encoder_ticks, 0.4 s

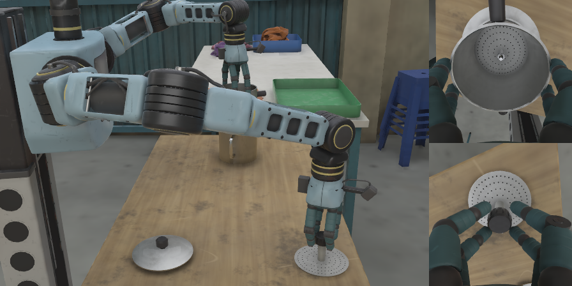R joints 101 47 -120 74 -76 71 -37, 554 -335 58, 0 0 -100, -51 -86 0, 22, tips 19 -18 131, 19 19 131, -19 19 131, -19 -19 131. L joints 117 52 -107 102 -75 92 -37, 475 236 226, 2 2 -100, 11 -99 -2, 112, tips 19 65 131, 19 -65 130, -19 -63 131, -19 63 131. Torso joints 621. Base. Camera 263 -1077 557, 10 93 -36, 99 -12 -3
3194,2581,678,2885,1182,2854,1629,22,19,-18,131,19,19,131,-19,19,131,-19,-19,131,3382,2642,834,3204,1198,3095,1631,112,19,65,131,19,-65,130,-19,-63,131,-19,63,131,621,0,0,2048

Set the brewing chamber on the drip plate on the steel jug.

3195,2582,678,2887,1181,2854,1630,0,19,-11,130,19,10,129,-19,10,129,-19,-10,129,3386,2640,839,3200,1203,3102,1630,112,19,81,121,19,-80,122,-19,-80,123,-19,81,122,621,0,0,2048
